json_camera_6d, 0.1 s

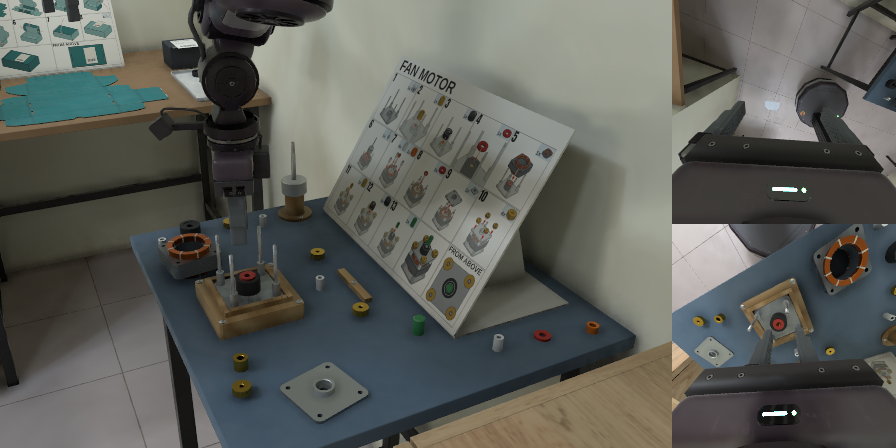R -129 6 926, 0 89 46, -10 -46 88, 33. L -517 -401 1299, 0 89 45, 66 34 -67, 110. Base. Camera 546, 0 -89 -46
{"right": {"position": [-0.129, 0.006, 0.926], "rotation": [-0.995, 0.047, -0.088, -0.100, -0.456, 0.884], "gripper": 0.033}, "left": {"position": [-0.517, -0.401, 1.299], "rotation": [0.753, -0.298, 0.587, 0.658, 0.343, -0.670], "gripper": 0.110}, "base": [0.000, 0.000, 0.000]}

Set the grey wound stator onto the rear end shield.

{"right": {"position": [-0.151, -0.018, 0.939], "rotation": [-0.990, -0.064, 0.127, 0.142, -0.454, 0.880], "gripper": 0.073}, "left": {"position": [-0.517, -0.402, 1.300], "rotation": [0.753, -0.299, 0.587, 0.658, 0.343, -0.670], "gripper": 0.110}, "base": [0.000, 0.000, 0.000]}
